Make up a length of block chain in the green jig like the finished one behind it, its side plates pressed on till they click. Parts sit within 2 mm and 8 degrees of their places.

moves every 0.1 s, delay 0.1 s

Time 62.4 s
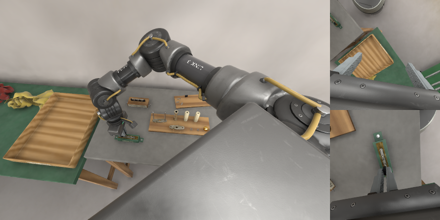C555 R448659323500600499489499401008e496561348 L358567270500600500418500443110e371492210 E465555

hold
hold
hold
R501504500
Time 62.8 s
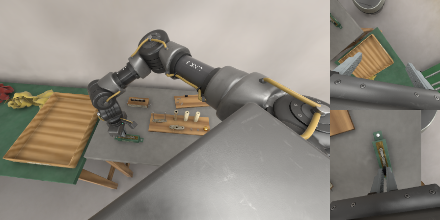C555 R448660323500600499490499401008e495562348 L358567270500600500418500443110e371492210 E465555

R501507500
R501507500
R500505500
R500503500
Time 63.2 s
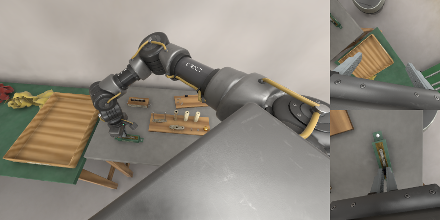C555 R448662323500600499490499401008e496563348 L358567270500600500418500443110e371492210 E465555

R500503500
R500503500
R500504500
R500505500
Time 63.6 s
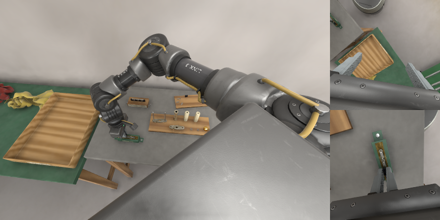C555 R448664323500600499490499401008e495564348 L358567270500600500418500443110e371492210 E465555

R500506499
R501506499
R500505500
R500504500
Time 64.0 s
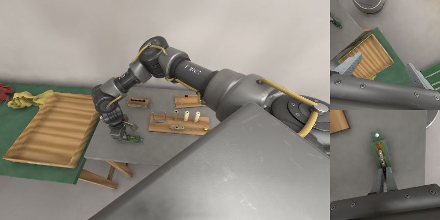C555 R448666323500600499490499401008e495566347 L358567270500600500418500443110e371492209 E465555

R500503500
R501502500
hold
hold
R500500500500500500511
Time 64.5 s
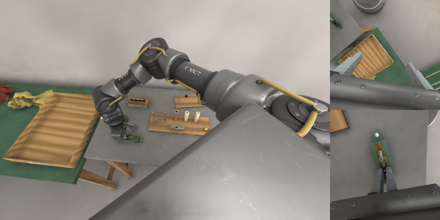C555 R448667323500600499490499401008e495567347 L358567270500600500418500443110e371492210 E465555

hold
hold
hold
R500497500e498494500
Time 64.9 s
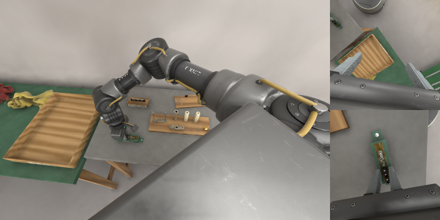C555 R448667323500600499490499401019e495567347 L358567270500600500418500443110e371492209 E465555

R500491500
R503484501
R507479503500502500500
R514475508500505500500
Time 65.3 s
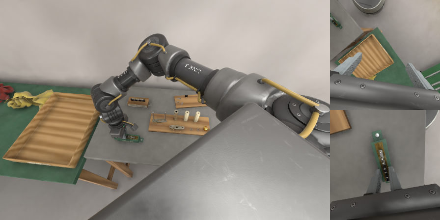C555 R449664323500600499490499401019e496564348 L358567270500600500418500443110e371492210 E465555

R523472514500508500500
R533471520500510500500
R539471523500511500500
R543472525500512500500e545476523
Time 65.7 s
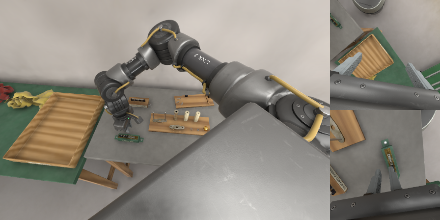C555 R457653329499600500480500402019e505556355 L358567270500600500418500443110e371492210 E465555

R545473526500512499500
R547478526500512499500
R548485528500512499500
R549491529499512500500
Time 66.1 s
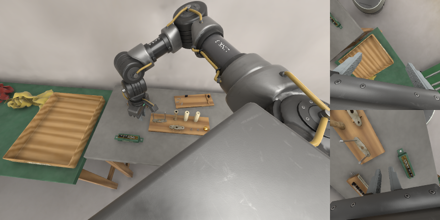C555 R475642339500600500463500407019e525548363 L358567270500600500418500443110e371492210 E465555

R550497529499512500500e557494508
R551499529500512500500
R551500529500512499500
R550501529500512499500
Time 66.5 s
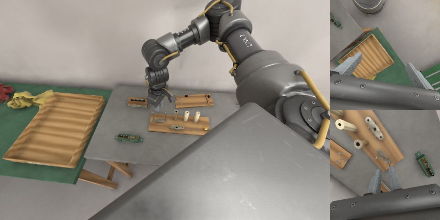C555 R496640351499600500448499415019e549545367 L358567270500600500418500443110e371492209 E465555

R550503530500512500500
R549507529500512500500
R550511528500512500500e546505489
R550514528501512499500e543505489
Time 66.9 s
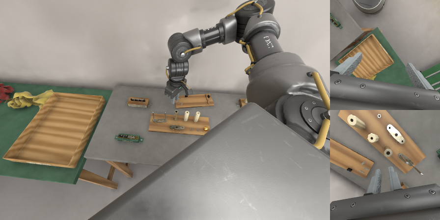C555 R516641363499600499434499425019e572547365 L358567270500600500418500443110e371492210 E465555

R548516528501512499500e540507489
R548517528500512500500e536509487
R548518528500512500500e531507488
R548517528501512500500
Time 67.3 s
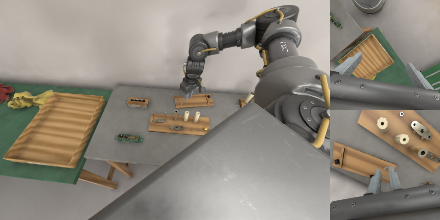C555 R536648374500600499422500437019e588550360 L358567270500600500418500443110e371492210 E465555

R548517528501512500500
R548518528500512500500
R546517527500512500500
R542517524500512499500
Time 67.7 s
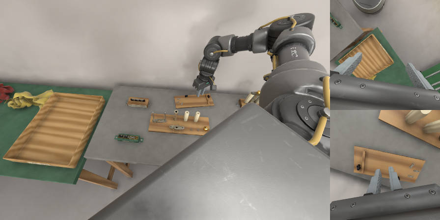C555 R556655386499600500413499451019e598553355 L358567270500600500418500443110e371492209 E465555

R536517521501512499500
R528516517501511500500
R521516512501509500500
R512513507500507500500
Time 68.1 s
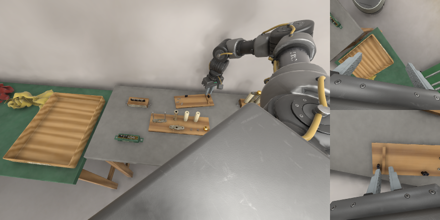C555 R571662395500600500406500467019e600557354 L358567270500600500418500443110e371492209 E465555

R505509503500504499500
R501505501500502500500
hold
hold
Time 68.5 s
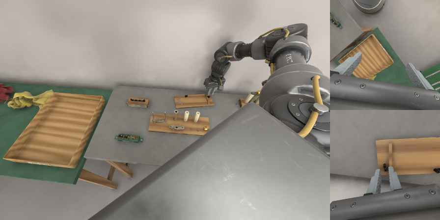C555 R575666397500600500404500473019e599559354 L358567270500600500418500443110e371492209 E465555

hold
hold
R500503500
R499506500
R499508500
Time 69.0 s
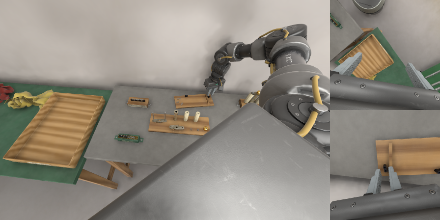C555 R575667397500600500404500473019e599560354 L358567270500600500418500443110e371492210 E465555

R500508500
R501506500
R500504500e497498501
R500502500
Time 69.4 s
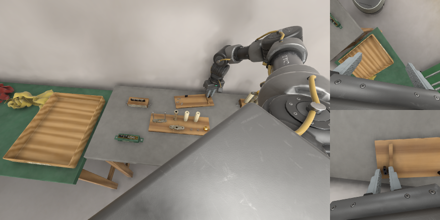C555 R574670397500600500404500473019e597561355 L358567270500600500418500443110e371492209 E465555

R500501500
R500501499
hold
R500500500500500500481
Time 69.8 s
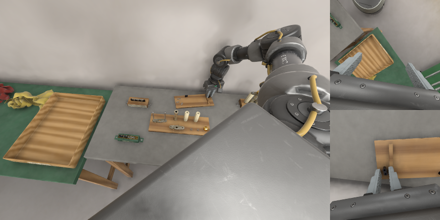C555 R574671397500600500404500473019e597561355 L358567270500600500418500443110e371492209 E465555

R500500500
hold
hold
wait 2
R500495500
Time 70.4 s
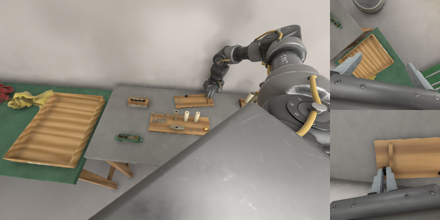C555 R574671397500600500404500473009e597561355 L358567270500600500418500443110e371492210 E465555

R499489499
R496482498500498500500
R491478495500496500500
R481476488500494500500
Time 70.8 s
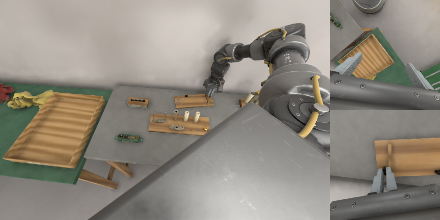C555 R574667396500600500404500472008e598559354 L358567270500600500418500443110e371492209 E465555

R471477481500492500500
R463478477500490500500
R457480473500488500500
R454482472500488500500e487489508
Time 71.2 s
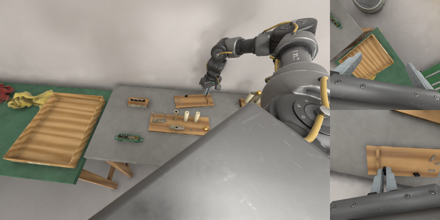C555 R563658390500600500408500462008e600555354 L358567270500600500418500443110e371492210 E465555

R454483472499488500500
R455483472499488500500
R455483471499488500500
R455483471500488500500
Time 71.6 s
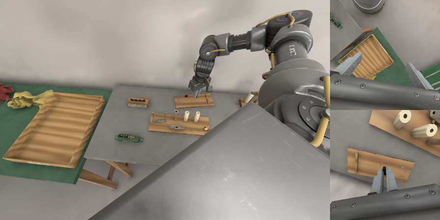C555 R545650378500600500416500446008e594551357 L358567270500600500418500443110e371492210 E465555

R454483471500488500500
R454484472499488500500e460490513
R453486471499488500500
R453490471500488500500
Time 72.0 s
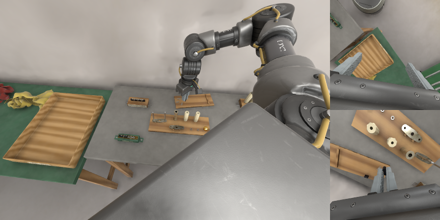C555 R526643367500600500426500433008e580548363 L358567270500600500418500443110e371492210 E465555

R453493471500488500500
R453496471500488500500
R452498470499488500500e443496504
R452500470499488500500
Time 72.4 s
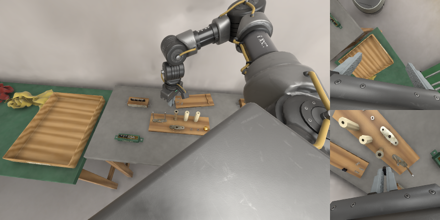C555 R507640355500600501438501421008e560546367 L358567270500600500418500443110e371492210 E465555

R452500470500488500500
R452503470500488500500
R453505471500488501500
R454511471500488501500
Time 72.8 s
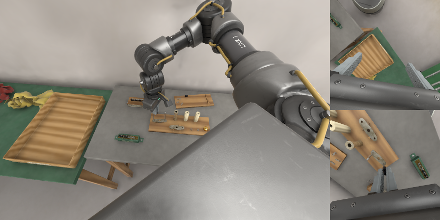C555 R487641343501600500453501412008e536547366 L358567270500600500418500443110e371492210 E465555

R456518472500488501500e448513485
R457523473500488500500e449516481
R460524475500488500500e455519480
R465523478500488500500e461518480
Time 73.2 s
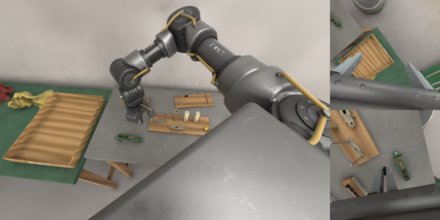C555 R469647331501600500468500405008e515552360 L358567270500600500418500443110e371492210 E465555

R472522483500489501500e471516483
R481521487500490501500e478514486
R487516492500492501500
R494512496500494500500
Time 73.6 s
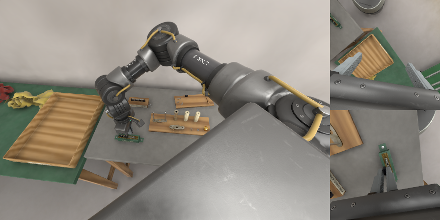C555 R457656324501600500484500401008e502559353 L358567270500600500418500443110e371492210 E465555

R498508499500497500500
hold
hold
hold
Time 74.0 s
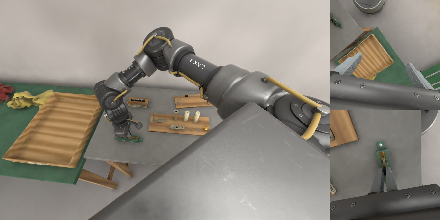C555 R455660323500600500489500401008e499561351 L358567270500600500418500443110e371492210 E465555

hold
R500503500
R500506500500499500500
R500507500
R500506500
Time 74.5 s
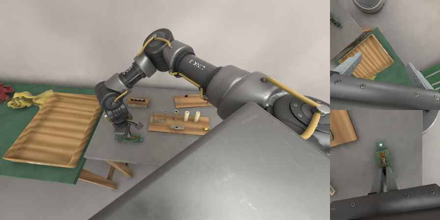C555 R455662323500600500490500400008e499562351 L358567270500600500418500443110e371492210 E465555

hold
R500503500
R500503500
R501504499
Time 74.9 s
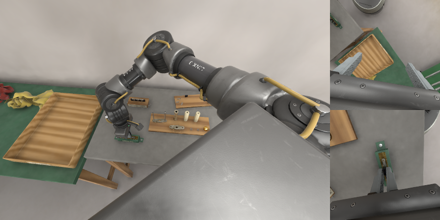C555 R455663323500600500490500400008e499563350 L358567270500600500418500443110e371492210 E465555

R501505500
R500506500
R500506500
R500505500
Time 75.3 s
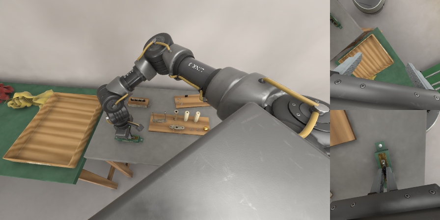C555 R455665323500600500490500400008e499565350 L358567270500600500418500443110e371492210 E465555

R500504500
R500503500
R501502500
hold
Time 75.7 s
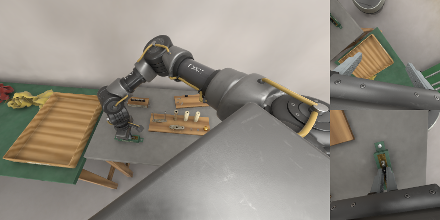C555 R455667323500600500490500400008e499566350 L358567270500600500418500443110e371492210 E465555

hold
hold
R500500500500500500511
hold
hold
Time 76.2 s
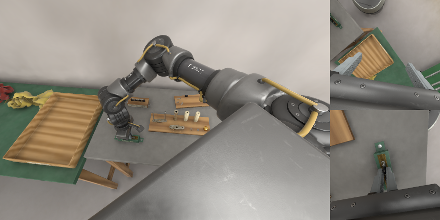C555 R455667323500600500490500400009e499567350 L358567270500600500418500443110e371492210 E465555

hold
R500497500
R500491500
R502485502
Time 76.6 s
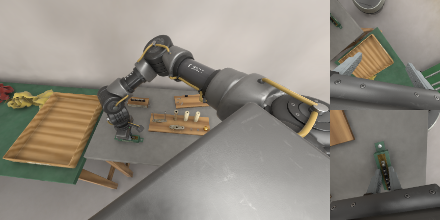C555 R455666323500600500490500400019e499566350 L358567270500600500418500443110e371492209 E465555

R504480504
R510475508500499500500
R517471515500498500500
R525471522500498500500e528474518
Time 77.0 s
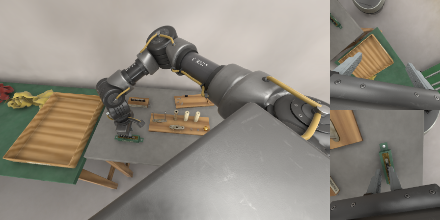C555 R457658325500600500491500400019e502561353 L358567270500600500418500443110e371492210 E465555

R530470527500498500500e535471519 Le500499500
R533471530500497500500e540473519
R536473532500497500500e545476518
R537478534500497500500e546479515
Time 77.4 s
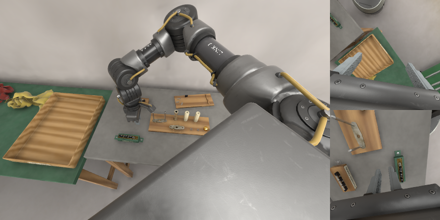C555 R469645336500600500495500400019e515549360 L358567270500600500418500443110e371491210 E465555

R539485535500497499500
R540493536500497499500
R540497536
R540500536500498500500
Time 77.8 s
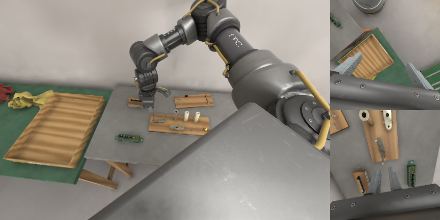C555 R485641351500600500499500400019e535544366 L358568270500600500418500443110e371492210 E465555

R540503536500497500500
R540508536500497500500e541501501
R539513535500498500500
R538517535500498500500
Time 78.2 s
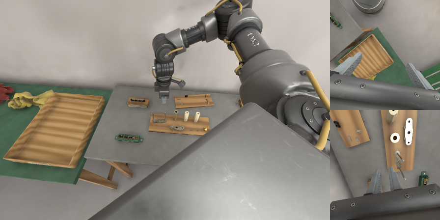C555 R502643365500600500503500400019e553544367 L358568270500600500418500443110e370492209 E465555

R537520534500497500500
R537521534501497500500
R537521533501497500500
R536521533501497500500e518509497
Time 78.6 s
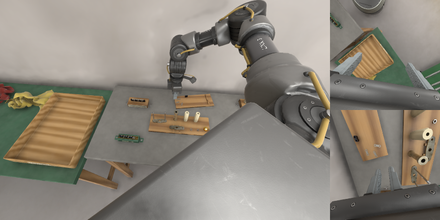C555 R517651379500600500506500400019e566549366 L358568270500600500418500443110e370492209 E465555

R536521532e513507498
R533521530500498500500e509511499
R528520526500497500500e508516498
R522519520501497500500e506519499
